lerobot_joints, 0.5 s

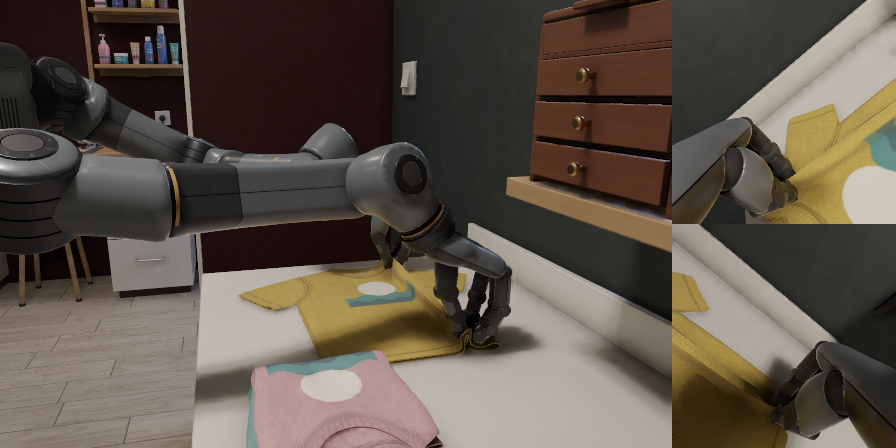R joints 70 16 -59 49 50 -51 27, 773 6 27, 3 1 -100, 93 37 3, 0, tips 16 37 124, 24 51 125, 6 52 125, -13 48 121. L joints 38 49 -41 96 26 -77 66, 671 261 27, 3 2 -100, -93 -36 -3, 0, tips 16 -36 124, 24 -52 125, 6 -51 126, -13 -48 121. Torso joints 544. Base. Camera 706 -634 310, -15 96 -24, 99 15 -1
{"right_j1.pos": 69.8, "right_j2.pos": 16.3, "right_j3.pos": -58.5, "right_j4.pos": 49.3, "right_j5.pos": 50.2, "right_j6.pos": -51.2, "right_j7.pos": 26.9, "right_grip.pos": 0, "right_thumb_x.pos": 15.7, "right_thumb_y.pos": 37.3, "right_thumb_z.pos": 123.9, "right_index_x.pos": 23.8, "right_index_y.pos": 50.5, "right_index_z.pos": 124.9, "right_middle_x.pos": 5.6, "right_middle_y.pos": 51.5, "right_middle_z.pos": 125.3, "right_ring_x.pos": -12.6, "right_ring_y.pos": 47.8, "right_ring_z.pos": 121.0, "left_j1.pos": 38.2, "left_j2.pos": 48.8, "left_j3.pos": -41.3, "left_j4.pos": 96.4, "left_j5.pos": 26.0, "left_j6.pos": -77.3, "left_j7.pos": 66.0, "left_grip.pos": 0, "left_thumb_x.pos": 16.3, "left_thumb_y.pos": -36.0, "left_thumb_z.pos": 123.9, "left_index_x.pos": 23.9, "left_index_y.pos": -51.8, "left_index_z.pos": 124.7, "left_middle_x.pos": 5.6, "left_middle_y.pos": -51.0, "left_middle_z.pos": 125.9, "left_ring_x.pos": -12.6, "left_ring_y.pos": -47.6, "left_ring_z.pos": 120.6, "t1.pos": 544.3, "forward.pos": 0.0, "left.pos": 0.0, "turn_left.pos": 0.0}

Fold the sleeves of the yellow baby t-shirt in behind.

{"right_j1.pos": 70.2, "right_j2.pos": 19.7, "right_j3.pos": -56.3, "right_j4.pos": 56.0, "right_j5.pos": 47.5, "right_j6.pos": -52.6, "right_j7.pos": 29.8, "right_grip.pos": 0, "right_thumb_x.pos": 23.4, "right_thumb_y.pos": 79.2, "right_thumb_z.pos": 100.2, "right_index_x.pos": 21.8, "right_index_y.pos": 24.6, "right_index_z.pos": 110.9, "right_middle_x.pos": 5.6, "right_middle_y.pos": 37.5, "right_middle_z.pos": 117.3, "right_ring_x.pos": -12.2, "right_ring_y.pos": 48.3, "right_ring_z.pos": 121.2, "left_j1.pos": 39.3, "left_j2.pos": 50.8, "left_j3.pos": -39.2, "left_j4.pos": 100.1, "left_j5.pos": 24.3, "left_j6.pos": -79.3, "left_j7.pos": 66.0, "left_grip.pos": 0, "left_thumb_x.pos": 23.3, "left_thumb_y.pos": -78.2, "left_thumb_z.pos": 100.3, "left_index_x.pos": 21.9, "left_index_y.pos": -27.5, "left_index_z.pos": 111.7, "left_middle_x.pos": 5.6, "left_middle_y.pos": -35.4, "left_middle_z.pos": 117.4, "left_ring_x.pos": -13.0, "left_ring_y.pos": -47.4, "left_ring_z.pos": 120.5, "t1.pos": 544.6, "forward.pos": 0.0, "left.pos": 0.0, "turn_left.pos": 0.0}
